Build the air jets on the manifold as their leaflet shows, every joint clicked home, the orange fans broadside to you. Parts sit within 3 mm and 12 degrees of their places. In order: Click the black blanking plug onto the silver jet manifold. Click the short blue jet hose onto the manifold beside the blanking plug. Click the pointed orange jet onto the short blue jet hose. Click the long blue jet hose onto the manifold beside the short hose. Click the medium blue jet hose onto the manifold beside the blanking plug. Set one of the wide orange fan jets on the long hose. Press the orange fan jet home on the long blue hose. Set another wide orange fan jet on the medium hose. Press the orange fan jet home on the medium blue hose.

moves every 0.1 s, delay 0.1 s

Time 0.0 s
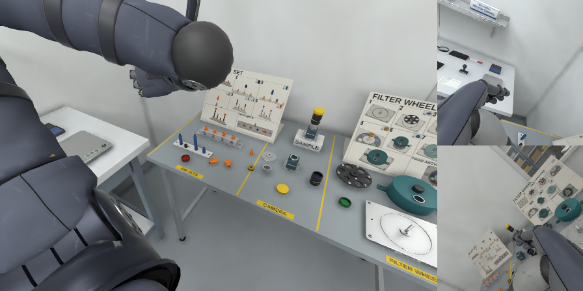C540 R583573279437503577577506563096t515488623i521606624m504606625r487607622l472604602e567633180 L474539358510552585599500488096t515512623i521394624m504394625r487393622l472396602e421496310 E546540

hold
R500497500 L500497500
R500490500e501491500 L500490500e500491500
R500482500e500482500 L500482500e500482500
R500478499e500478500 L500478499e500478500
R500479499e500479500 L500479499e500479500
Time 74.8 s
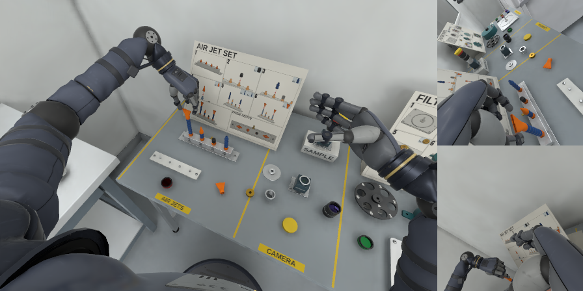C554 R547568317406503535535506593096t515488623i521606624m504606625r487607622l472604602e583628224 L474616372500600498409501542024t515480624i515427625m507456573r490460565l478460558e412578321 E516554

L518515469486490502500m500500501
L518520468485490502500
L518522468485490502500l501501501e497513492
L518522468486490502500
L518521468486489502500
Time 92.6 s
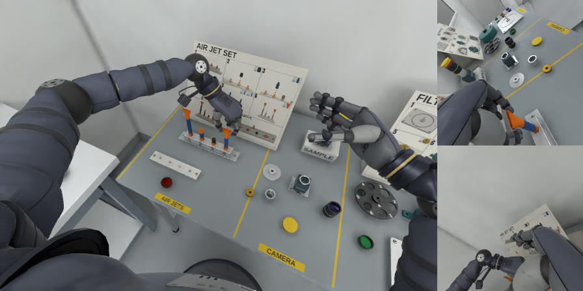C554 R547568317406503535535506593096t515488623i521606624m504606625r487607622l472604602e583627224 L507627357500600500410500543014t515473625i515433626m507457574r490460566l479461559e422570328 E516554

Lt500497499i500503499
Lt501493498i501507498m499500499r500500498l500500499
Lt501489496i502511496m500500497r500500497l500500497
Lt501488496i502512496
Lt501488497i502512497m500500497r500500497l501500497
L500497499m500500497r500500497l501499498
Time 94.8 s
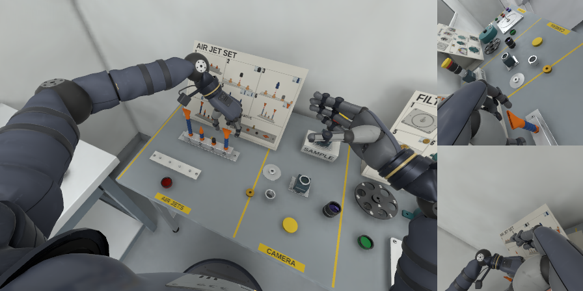C554 R547568317406503535535506593096t515488623i521606624m504606625r487607622l472604602e583627224 L507626357500600500410500543035t515487624i515419626m507456572r490460563l478460555e422570328 E516554

L479479498504495499500m499500501r500500502l500500502
L464481497506492499500r500500502l500500502e456486483
L454483497507491499500e451485477
L453484496508490498500l501501502e451485472
L454483496508490498500e455487469
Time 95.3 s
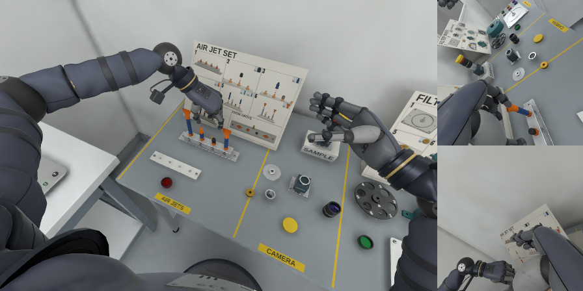C554 R547568317406503535535505593096t515488623i521606624m504606625r487607622l472604602e583627224 L490616356501599510405498532036t515488625i515418626m506456574r491460566l478460558e405563321 E516554

L455483497507490498500
L455484497507490499500
L454484497508490499500
L453486496508490498500
L453489496508490498500
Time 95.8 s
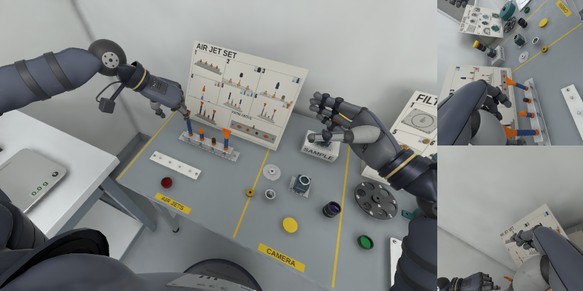C554 R547568317406503535535506593096t515488623i521606624m504606625r487607622l472604602e583627224 L464607355501597526401498512036t515488625i515418626m506456574r491459566l479461560e381557301 E516554

L454497497507490499500
L458506497507491499500
L472515498505494499500
L487520500502497500500
L496514501
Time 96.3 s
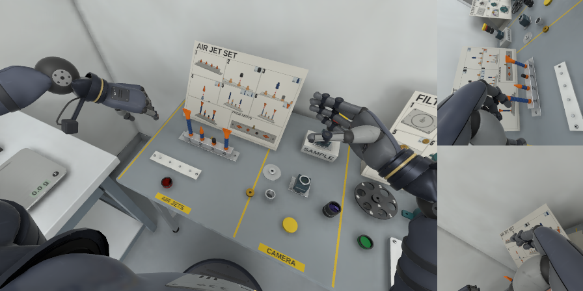C554 R547568317406503535535505593096t515488623i521606624m504606625r487607622l472604602e583628224 L444609354499593538400500496036t515488625i515418626m506456574r491459566l479461560e370551280 E516554

L499505501
hold
hold
hold
hold
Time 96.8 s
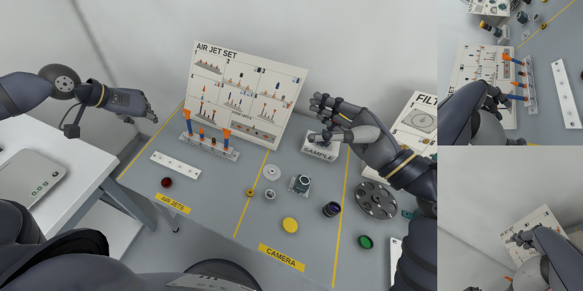C554 R547568317406503535535505593096t515488623i521606624m504606625r487607622l472604602e583628224 L443611354498593537400500496036t515488625i515418626m506456574r491460566l479461560e369551279 E516554

L501500500
hold
hold
hold
hold
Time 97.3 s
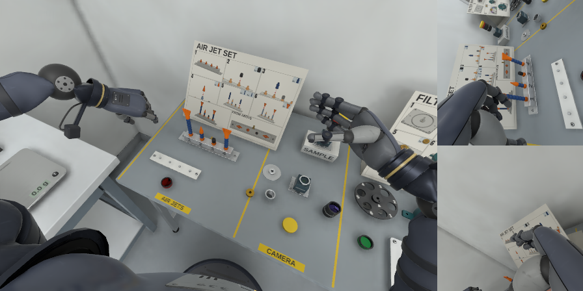C554 R547568317406503535535505593096t515488623i521606624m504606625r487607622l472604602e583628224 L443611354498593537400500496036t515488625i515418626m506456574r491460566l479461560e369551279 E516554

hold
hold
hold
hold
hold
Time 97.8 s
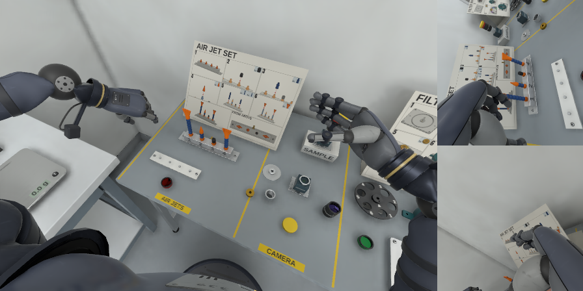C554 R547568317406503535535506593096t515488623i521606624m504606625r487607622l472604602e583628224 L443611354498593537400500496036t515488625i515418626m506456574r491460566l479461560e369551279 E516554

done
